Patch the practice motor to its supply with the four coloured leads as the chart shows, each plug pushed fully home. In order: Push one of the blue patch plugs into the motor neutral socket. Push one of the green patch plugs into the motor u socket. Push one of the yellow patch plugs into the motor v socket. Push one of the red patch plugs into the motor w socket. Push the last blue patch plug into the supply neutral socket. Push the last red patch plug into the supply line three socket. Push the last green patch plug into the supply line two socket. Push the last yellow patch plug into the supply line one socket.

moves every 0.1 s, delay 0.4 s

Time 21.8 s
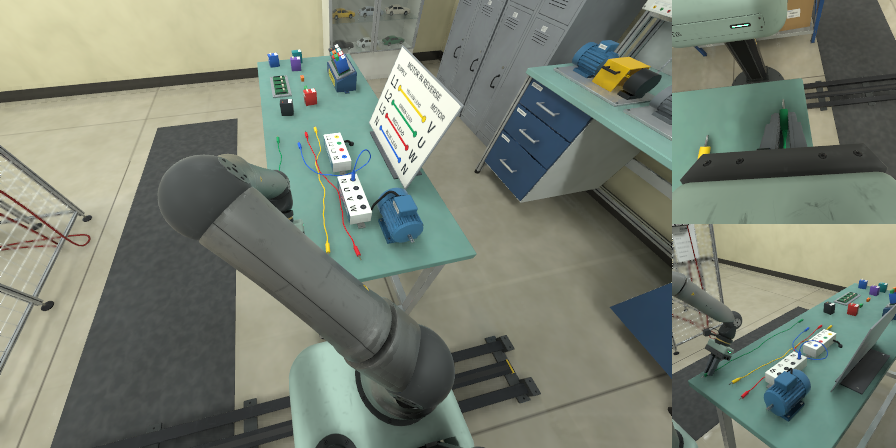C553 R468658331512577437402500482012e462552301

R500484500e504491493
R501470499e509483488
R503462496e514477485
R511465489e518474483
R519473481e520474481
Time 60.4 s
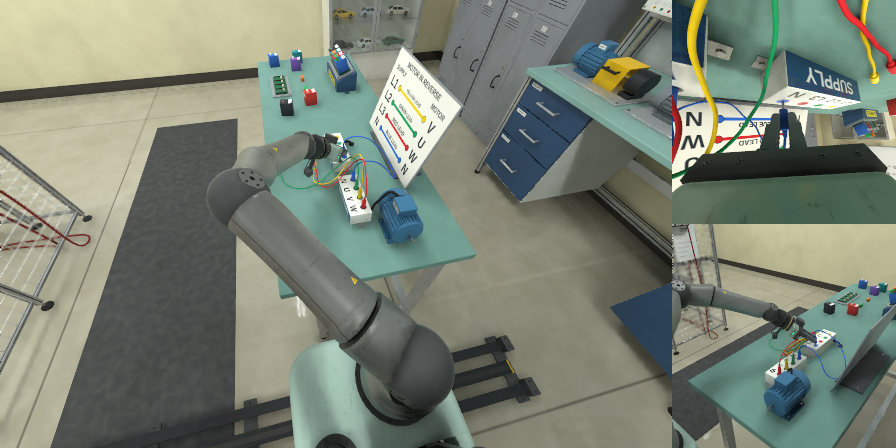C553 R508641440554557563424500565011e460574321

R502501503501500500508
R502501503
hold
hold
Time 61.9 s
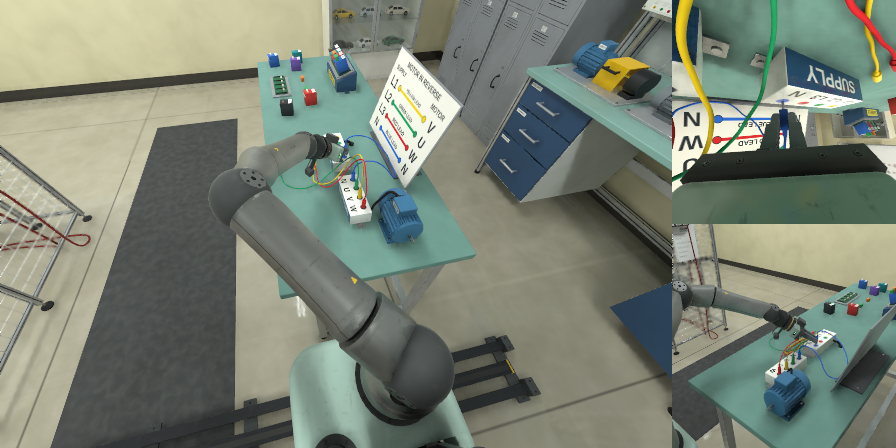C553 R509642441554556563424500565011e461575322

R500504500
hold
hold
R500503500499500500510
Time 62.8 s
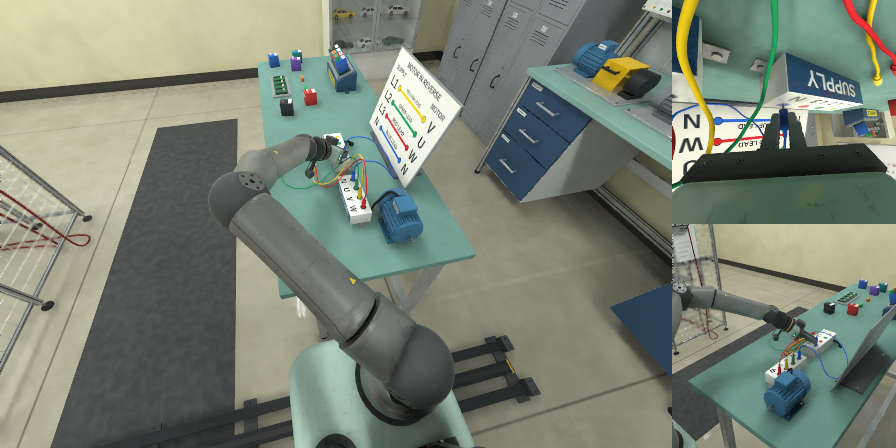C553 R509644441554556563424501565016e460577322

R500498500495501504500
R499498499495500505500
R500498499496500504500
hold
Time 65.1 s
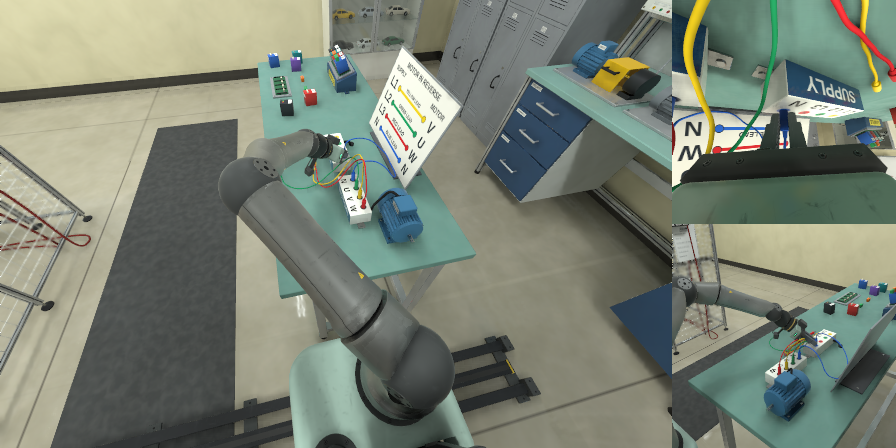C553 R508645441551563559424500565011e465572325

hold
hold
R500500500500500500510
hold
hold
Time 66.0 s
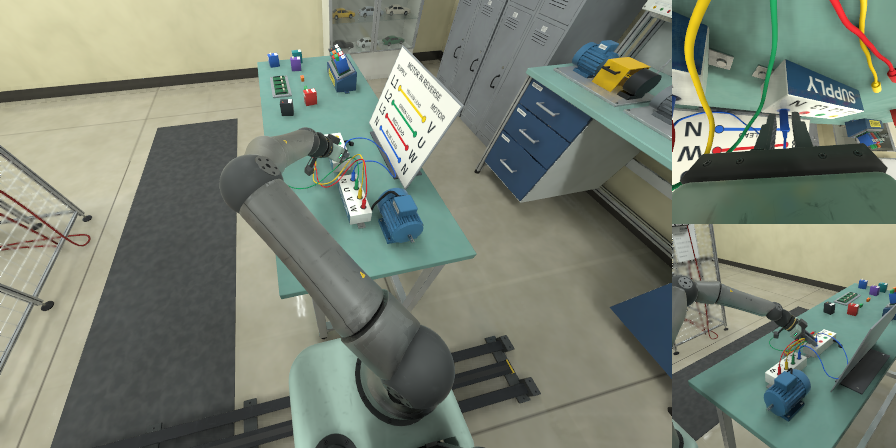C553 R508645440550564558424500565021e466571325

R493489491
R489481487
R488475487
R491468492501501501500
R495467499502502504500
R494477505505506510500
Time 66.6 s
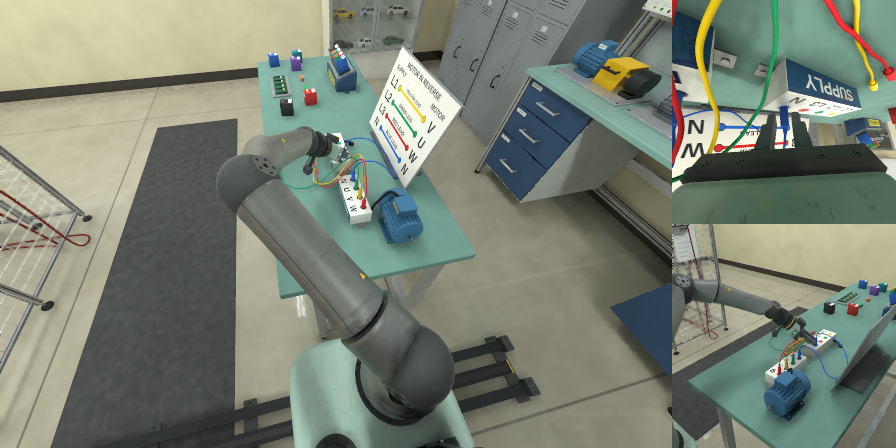C553 R506640437550564558424500565021e464567321

R492489508509511516503
R488497510513515524500
R486500512515519530500
R486501513515522533500
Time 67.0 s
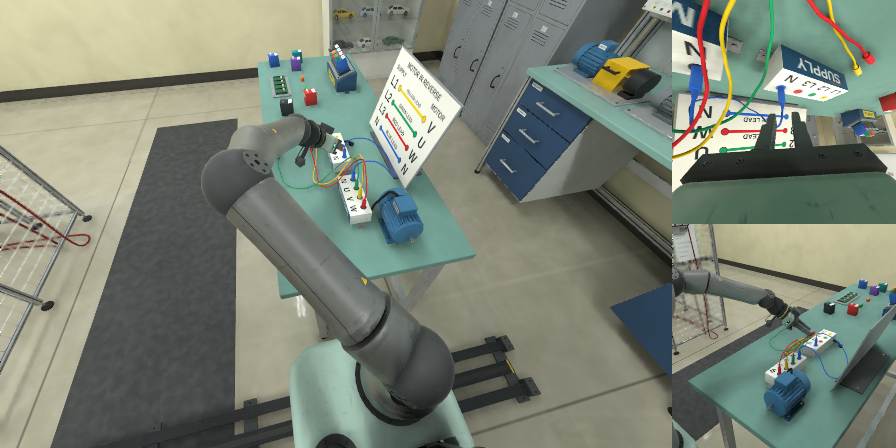C553 R503629436548565559426494567021e466559317

R484502513514523535500
R484501513513524535500
R485500513511524535500
R484501512509524536500
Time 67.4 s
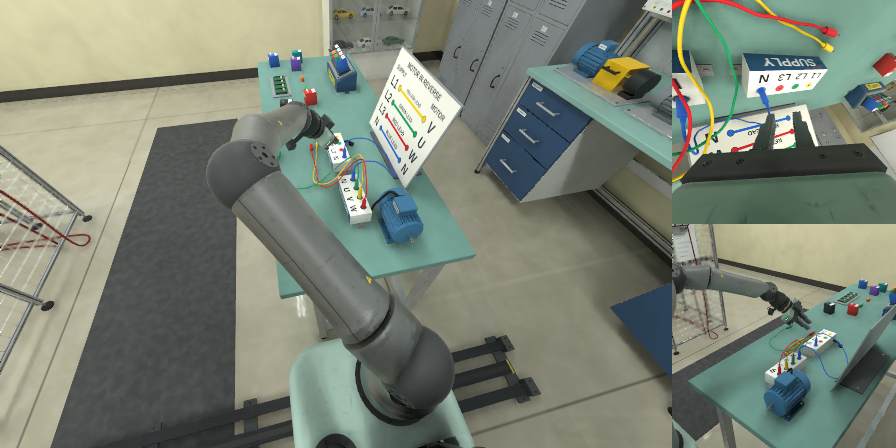C553 R497627440538570561455456578024e469559319

R485500512508525536500
R484501513506525536500
R485500513504525536500
R486500512502526536500
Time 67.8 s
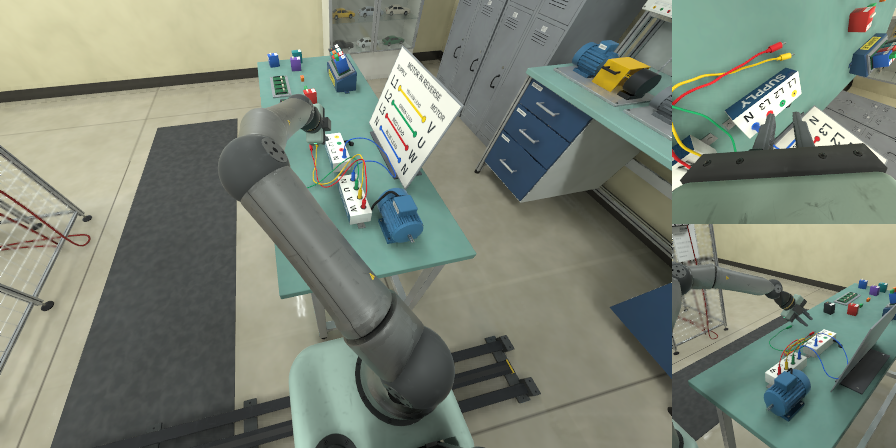C553 R491628446522574564515433573024e472559322

R484503512500525535500
R486510511499523532500
R489519509499519527500
R491528506499513519500
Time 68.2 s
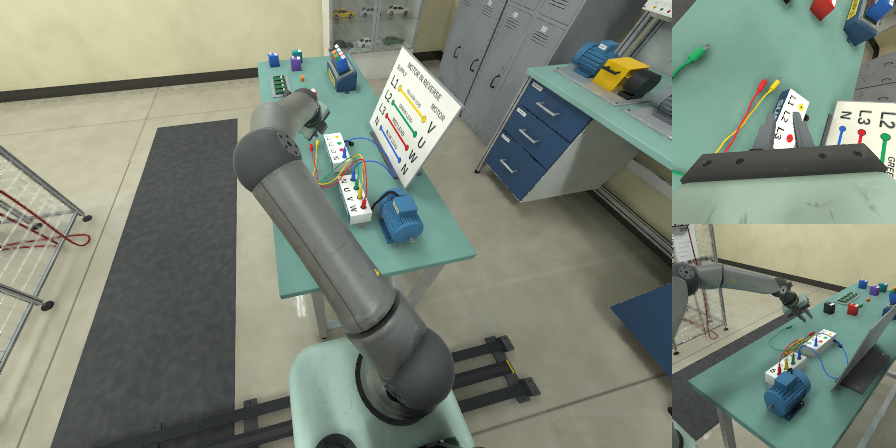C553 R484628452506576565573453549024e476560327

R495533504499508512500
R498527502499504506500
R500517501
R499508500
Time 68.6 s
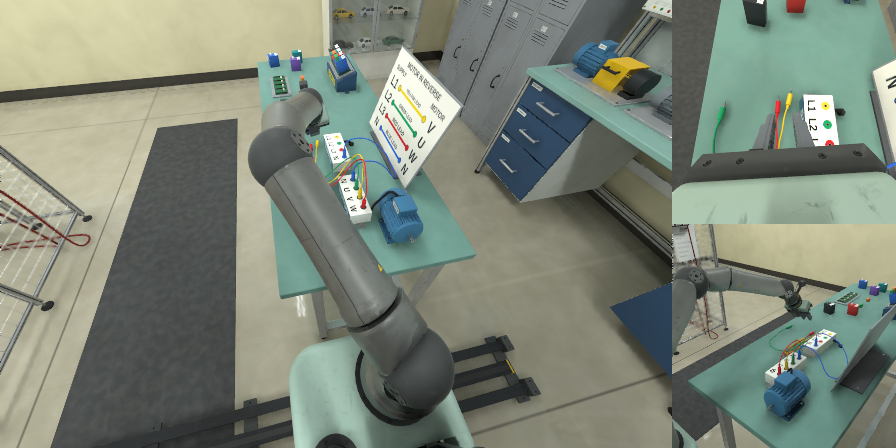C553 R478636456491576564598495519024e479564332

hold
hold
R500502505500500500496
R498505512
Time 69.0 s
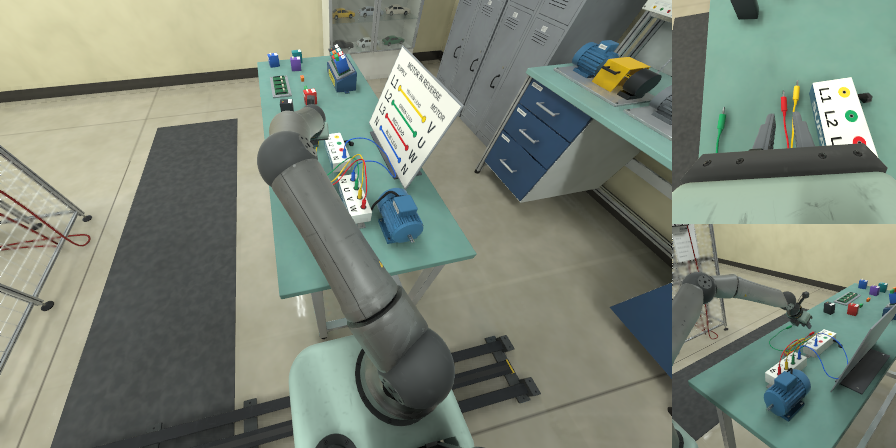C553 R477644457490576564599501515024e480567335

R497512520500499499500
R496518524
R497521520
R499518512
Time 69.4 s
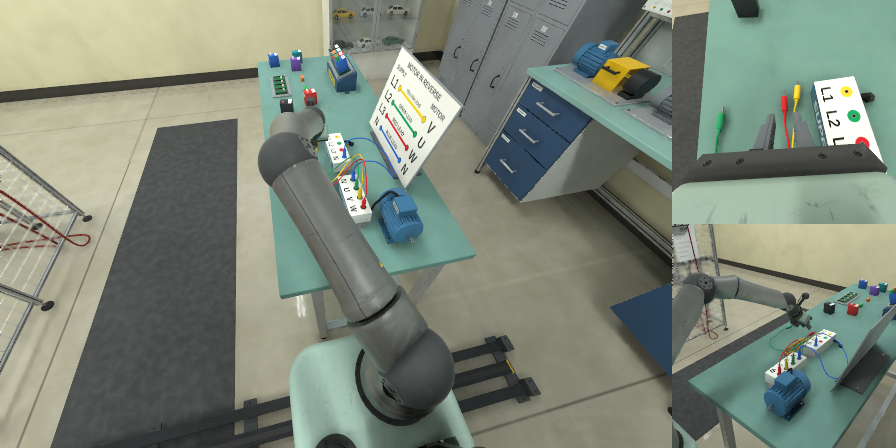C553 R477645459490576564599501515020e480570337

R499512505
R499507502
R498503500
R498501500
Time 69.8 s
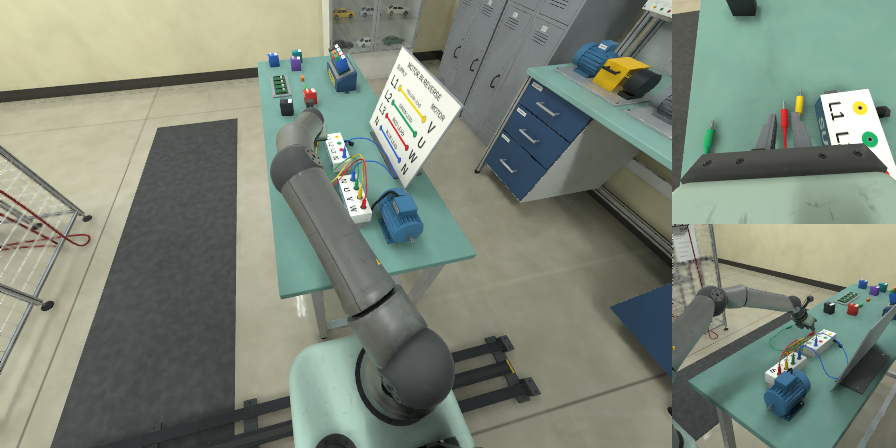C553 R476652467490577563599500516020e482582344

R497501499
R497501499
R499505500
R500508500
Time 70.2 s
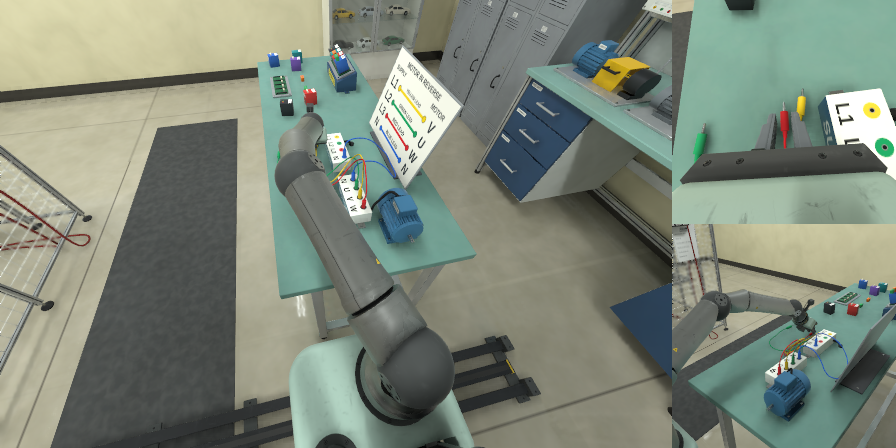C553 R475655468490576564599500516020e482584344

R500506500
R500502500
hold
R500501500500500500480
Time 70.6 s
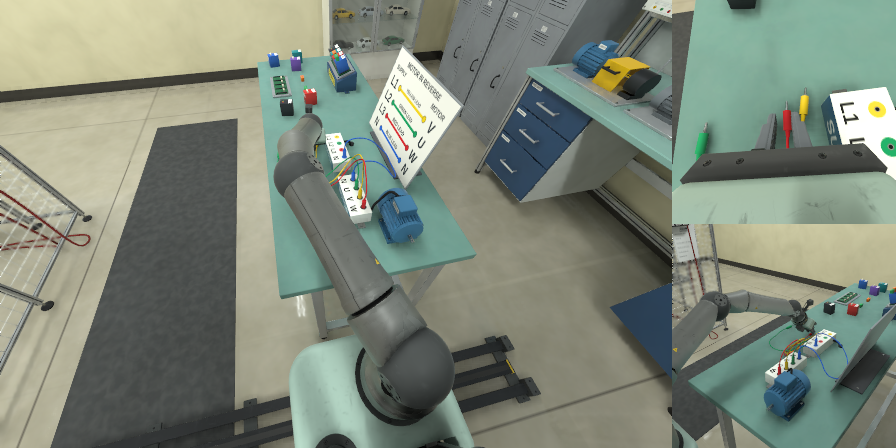C553 R475657468490576564599500516020e482584344

hold
hold
hold
hold
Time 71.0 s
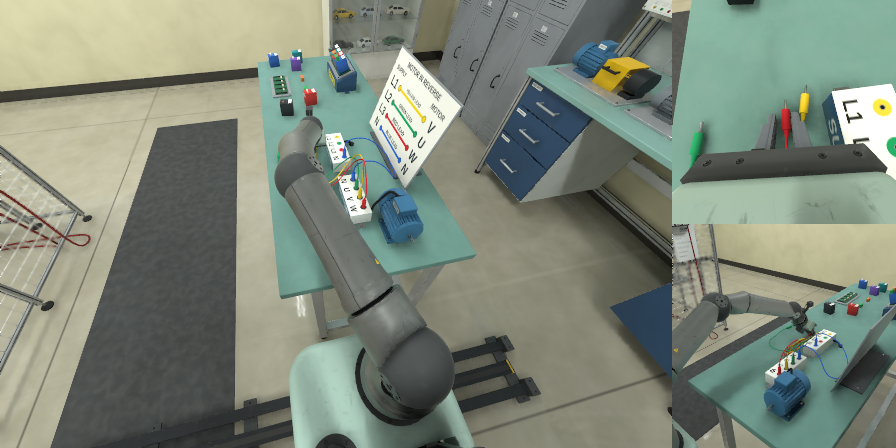C553 R475658468490576564599500516012e482585344

hold
R500491500
R500480500
R501463499
R502450498500499499500
R506447496500496494500
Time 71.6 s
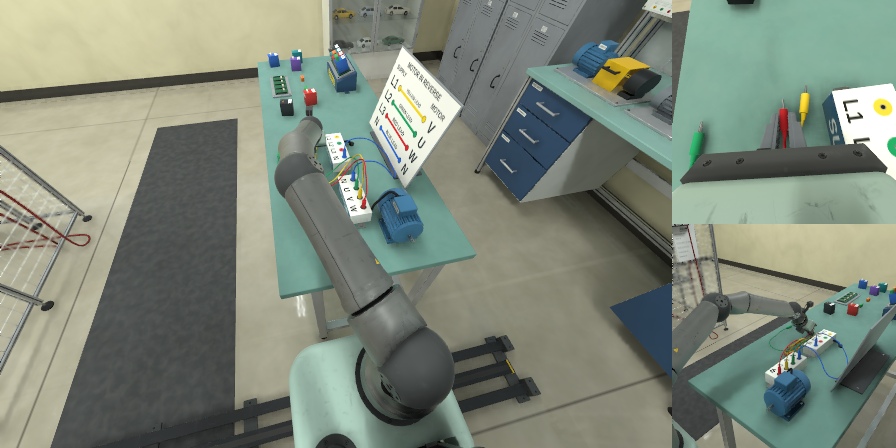C553 R475658468490577564599500516011e482584344

R510454495501492488500
R514471493501487480500e494488490
R518486491501481472500
R519496491500478466500
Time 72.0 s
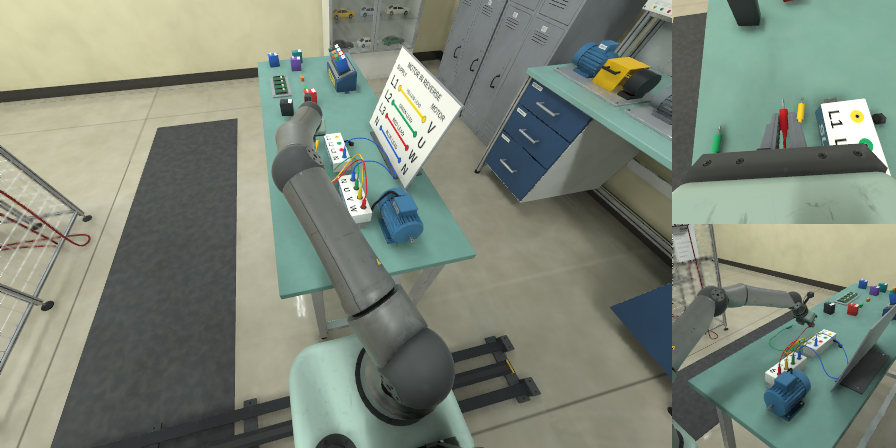C553 R475640467490576564598498518011e482575341

R521497491498476464500
R520500490495475463500
R520500490494475463500
R520500489492476464500
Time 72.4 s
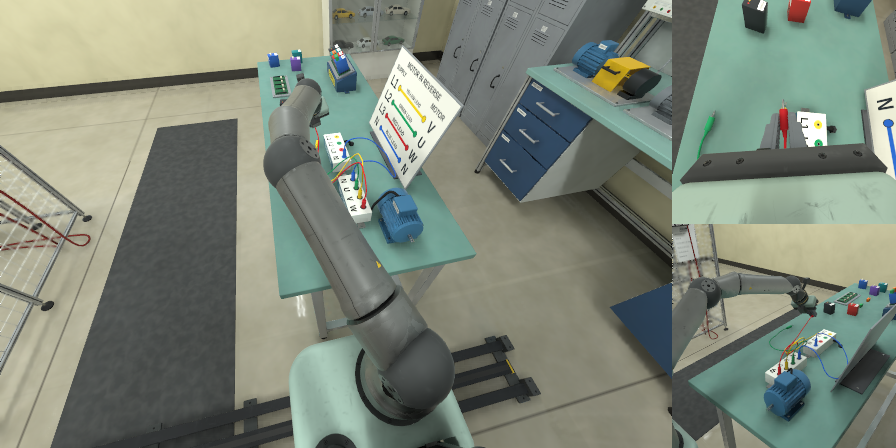C553 R482629464502577564585465540011e479570336

R520500490490477464500
R521499490488477464500
R519500489486477465500
R520499489484477465500
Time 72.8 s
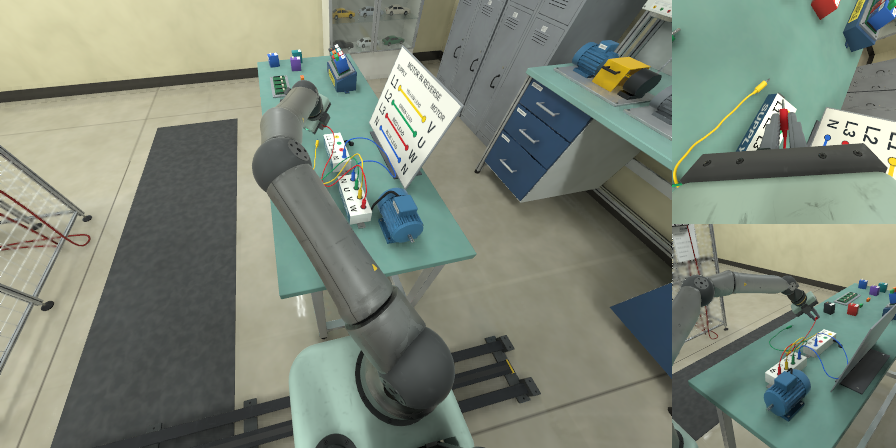C553 R492628459523575562527434570011e476569333

R519500490482478466500
R515503492482481469500
R511508494483484473500
R507516496487488480500
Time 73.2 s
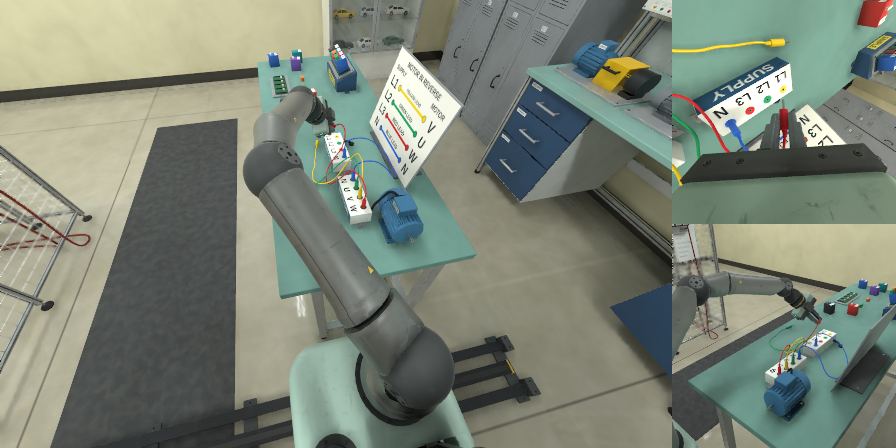C553 R501628454541570558466453581011e473570331

R504524498491493487500
R502522500496497494500
R501515500499499498500
R500507499
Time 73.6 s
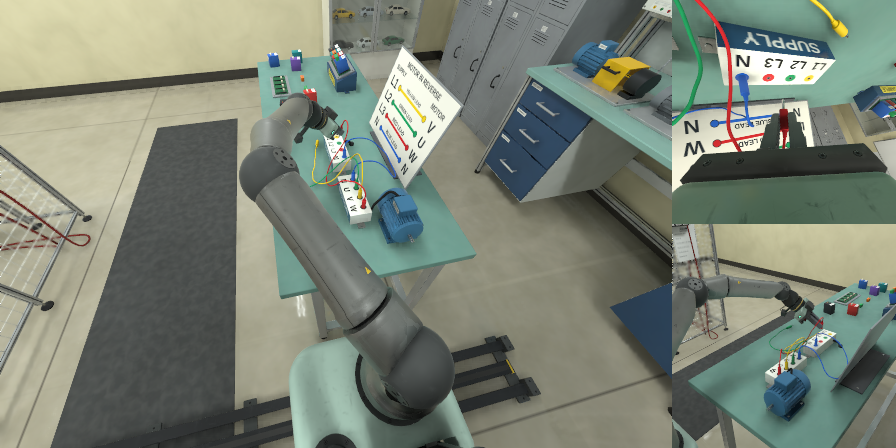C553 R506632451555565553435493576011e471574332

hold
hold
hold
R500502500
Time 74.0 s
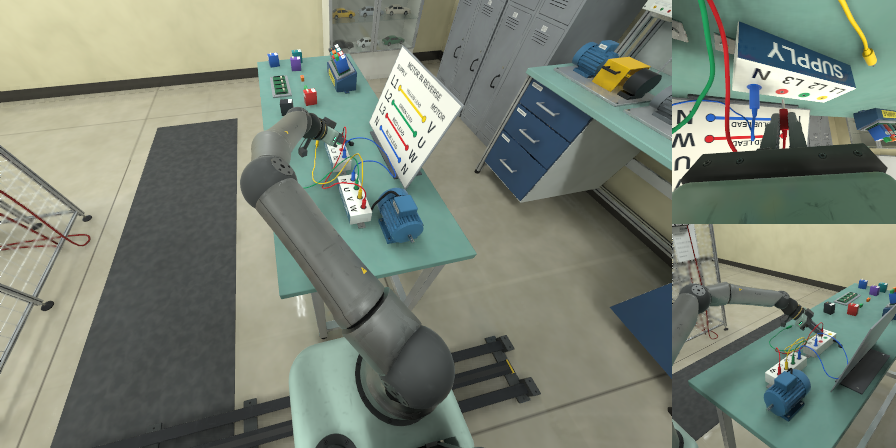C553 R506639451557563552432500574011e470578333

R500505500
R499507500
R499506500
R500503500
R500502500
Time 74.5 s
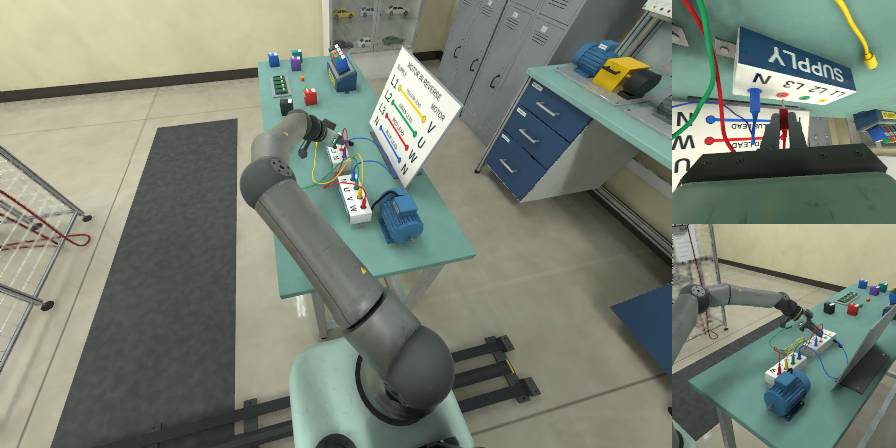C553 R506640451557564552433500574011e469579333

hold
hold
R500505500
R500509500
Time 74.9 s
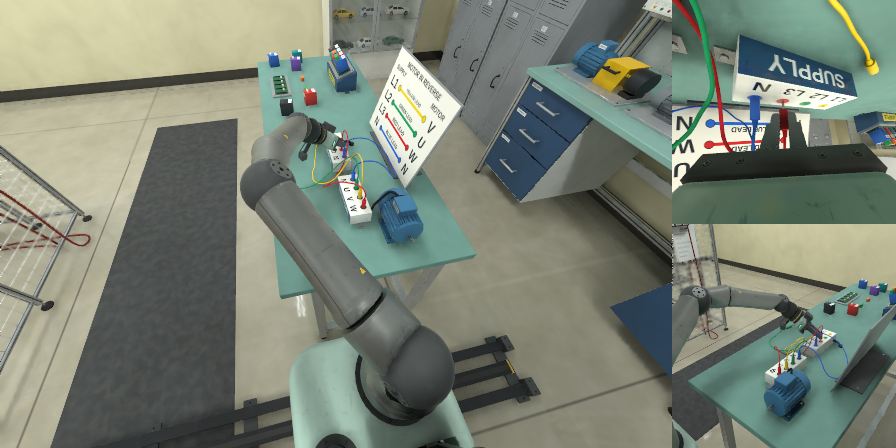C553 R506641451557563552433500574011e469580333

R500512500
R500513500
R500512500
R500512500
hold
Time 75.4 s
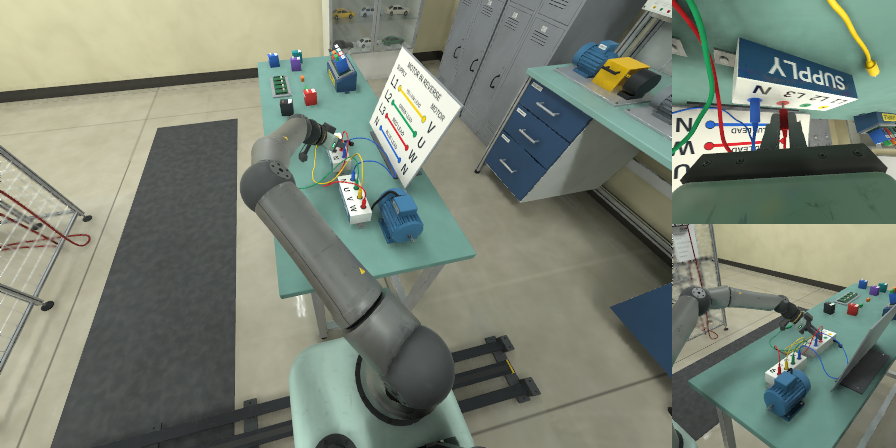C553 R506643451557563553432500574011e469581333

hold
R500504500
R500500500
R500499500
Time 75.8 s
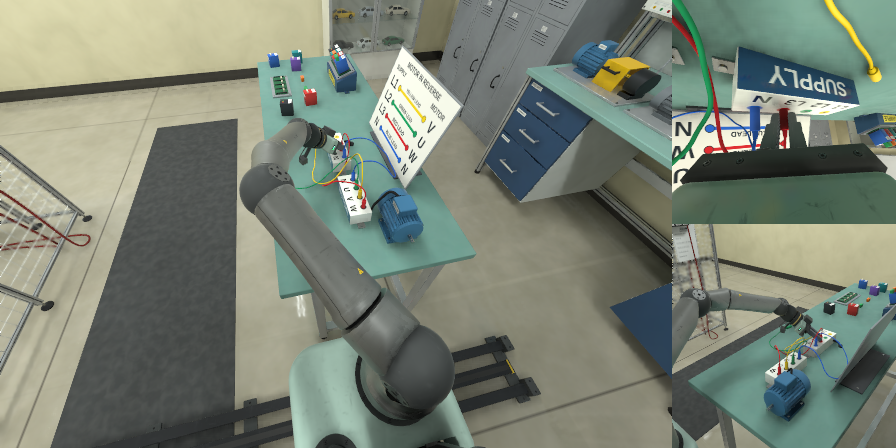C553 R506645451558562553432500574011e468583334

hold
hold
hold
R500499500500500500510
hold
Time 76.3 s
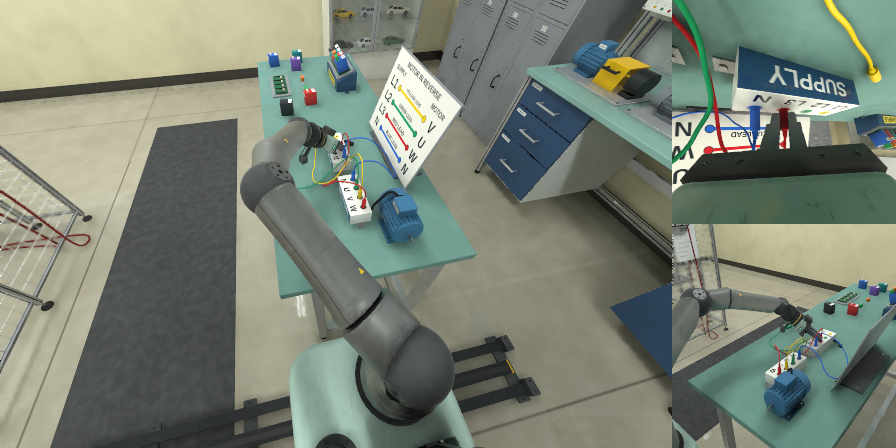C553 R506645451557564552432500574011e469582333

hold
hold
hold
hold
R496496496
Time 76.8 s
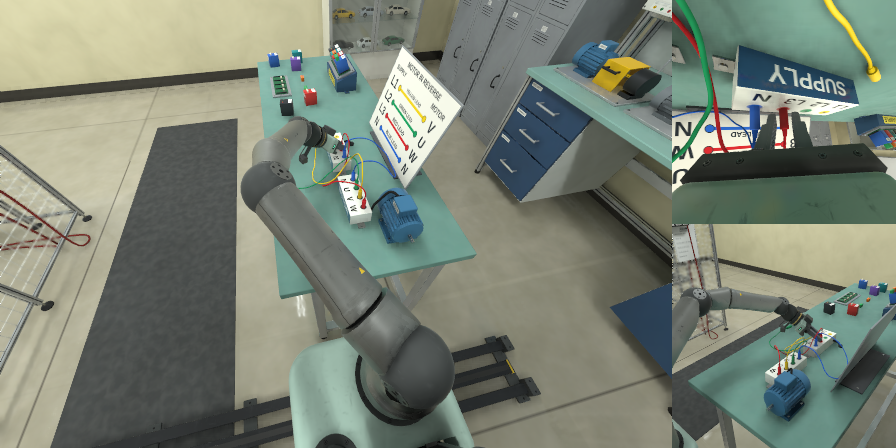C553 R506644451557564552432500574021e469581333

R492490492
R488482488
R486476488
R489469492500500501500
R492467497502501503500
R490476499505505508500
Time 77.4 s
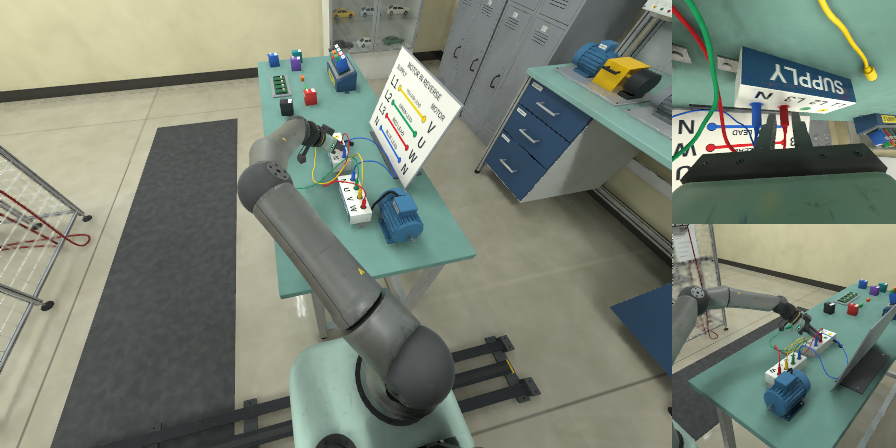C553 R503640448557564552432500574021e467578330

R482488500509509514507
R476496501514513522500
R472500500517516528500
R470501500517519532500
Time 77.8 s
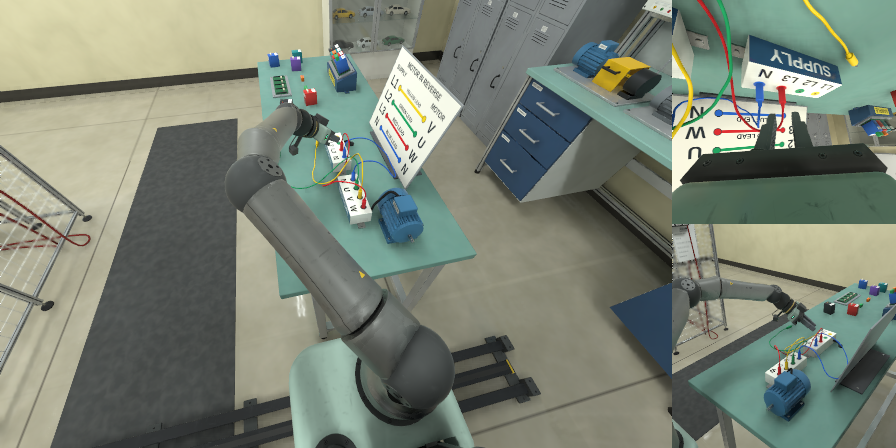C553 R499628446555564553434495575021e467571326

R468501500515521534500
R468501500514521535500
R468501500512522535500
R468501500510522536500e498497496
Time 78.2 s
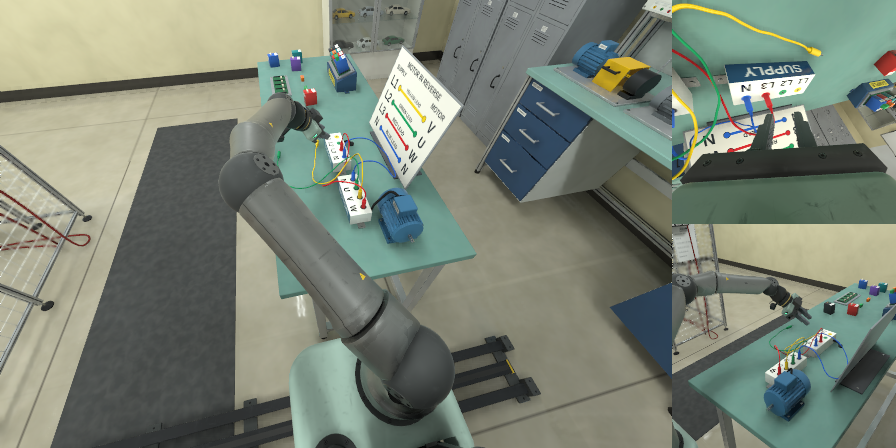C553 R487627446541571558465453581028e466568323

R468500500508522536500
R468500499506523536500
R468500499504524536500
R468501499501523536500
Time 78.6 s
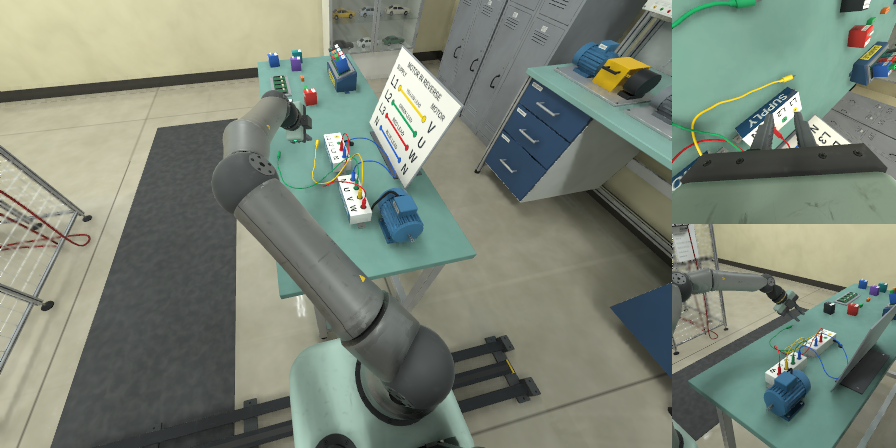C553 R472627446521576561524435572028e465567321

R468503500500522536500
R472510500498520532500
R476520499497517526500
R485529500498512518500
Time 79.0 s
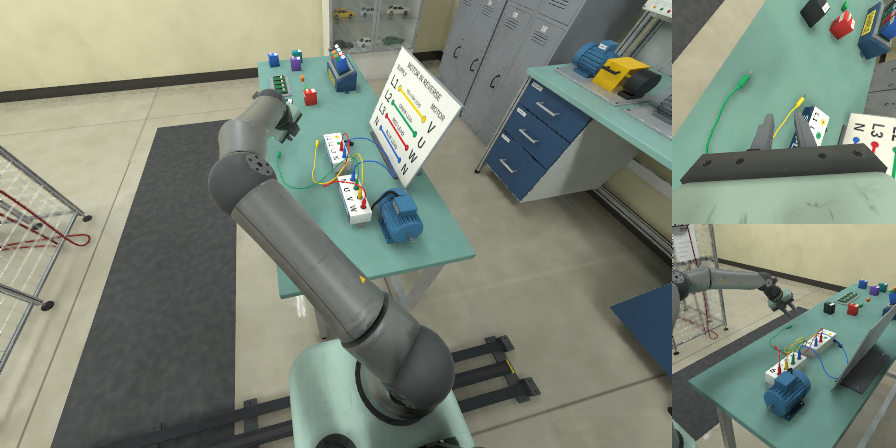C553 R460627446503578563572454553028e465565320

R491532500498507511500
R496526500499503505500
R498517499
R500507499
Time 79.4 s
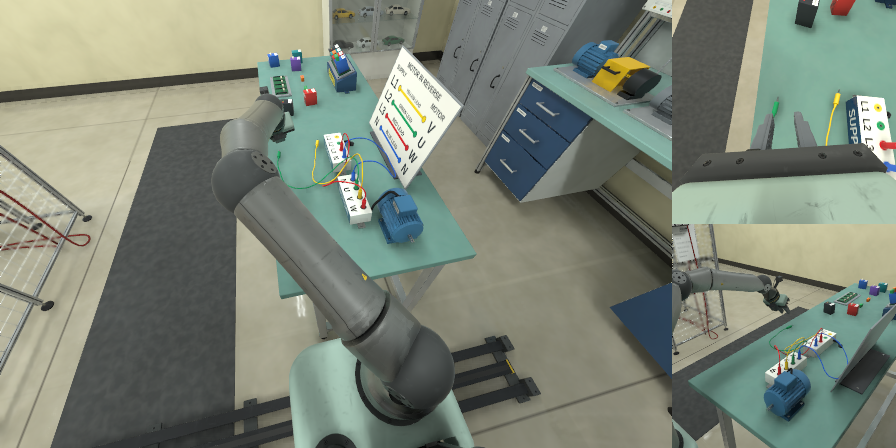C553 R448634445487577562596493529028e465567322

hold
hold
R500500500
R500501501
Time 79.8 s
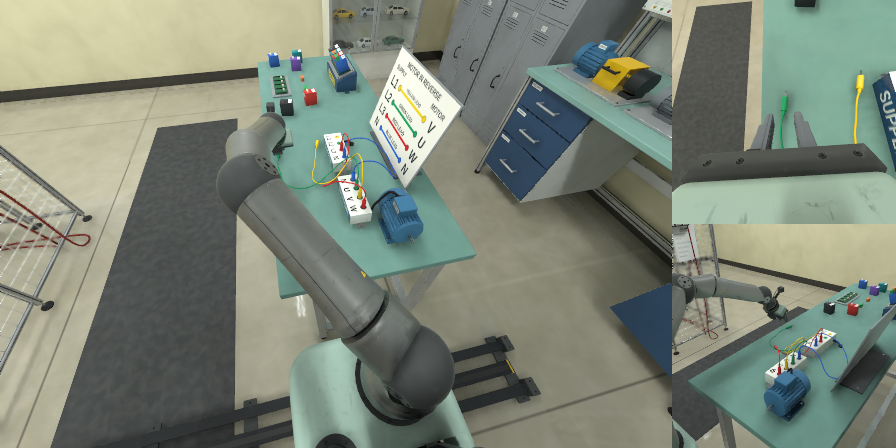C553 R447644445484577562597500524028e465570324

R499503506
R497508512
R495518520
R493526525
R495527520
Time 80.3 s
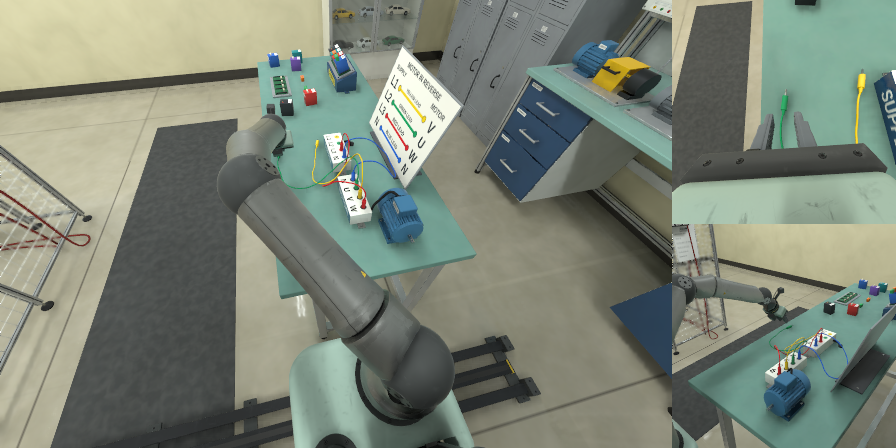C553 R447644446484577562597500525028e465571325

R497522511
R498514504
R499508502
R500502500
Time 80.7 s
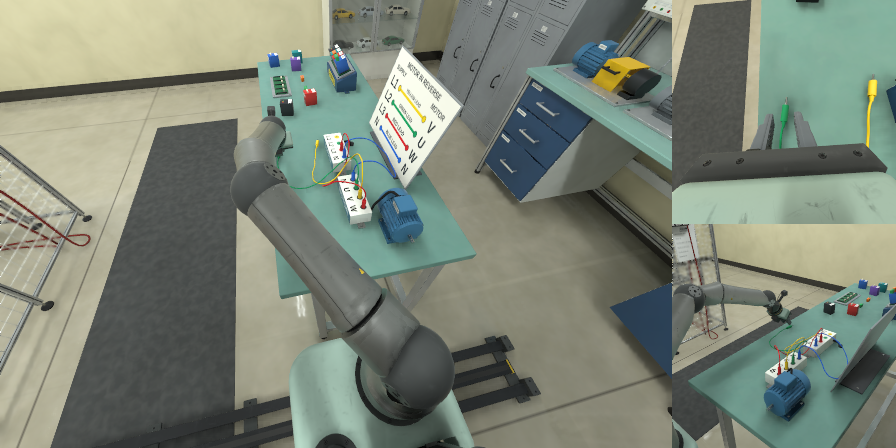C553 R445654455485577562597500524028e467584333

hold
hold
R500500500500500500487
hold
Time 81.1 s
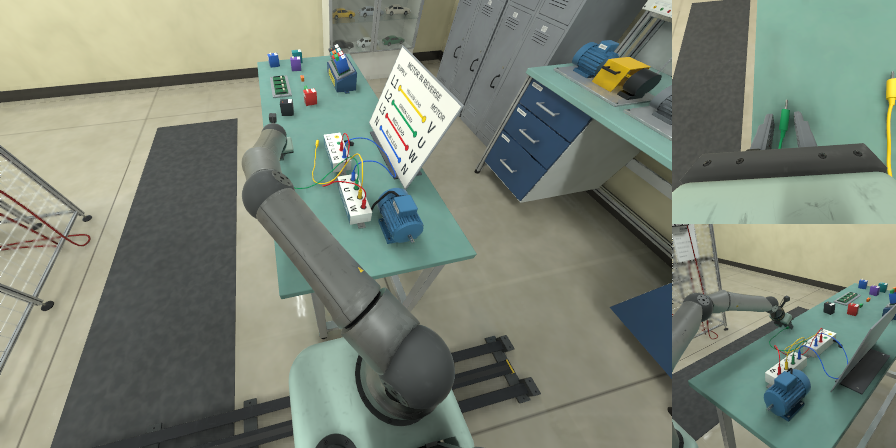C553 R444658457484577562597500525028e468587335

hold
hold
R500500500500500500492
R500500500500500500492
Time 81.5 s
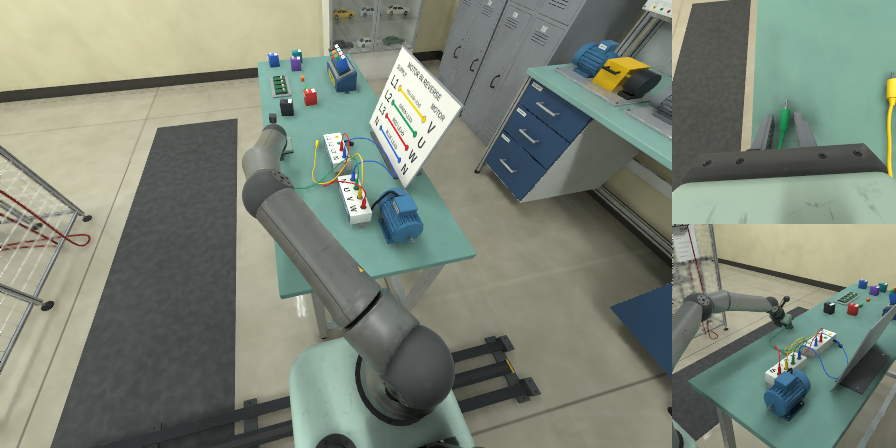C553 R444658457484577562597500525015e468587334

R500500500500500500494
R500500500500500500494
R500500500500500500494
hold
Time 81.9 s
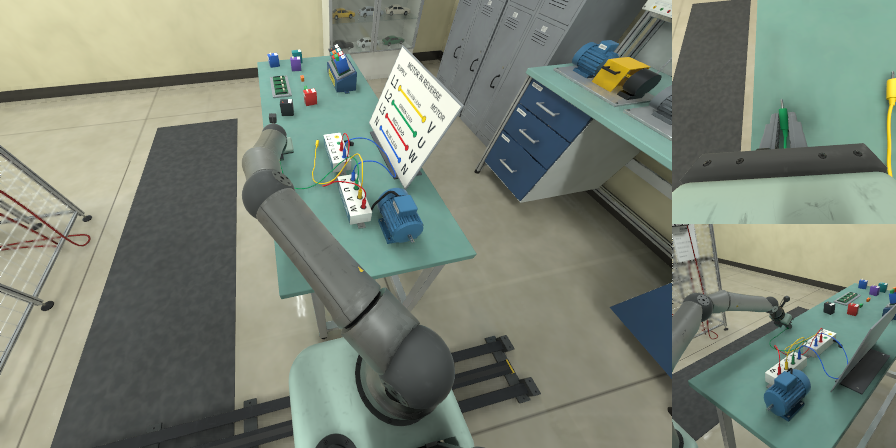C553 R444658457484577562597500525012e468587334

hold
R500492500
R500481500
R502464500
R505451500500499499500
R512449501501496495500e504479494
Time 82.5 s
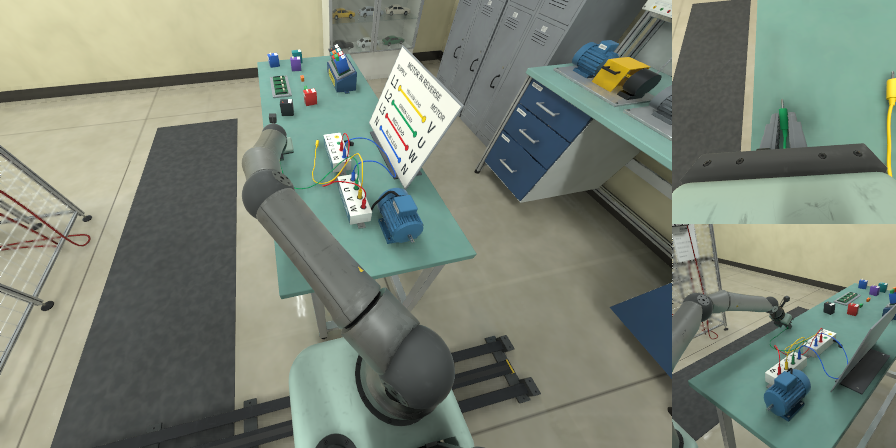C553 R444655457484577562597500525012e468586334

R519455502502493489500
R527470503502488480500
R534483504503483473500
R537495505502479467500
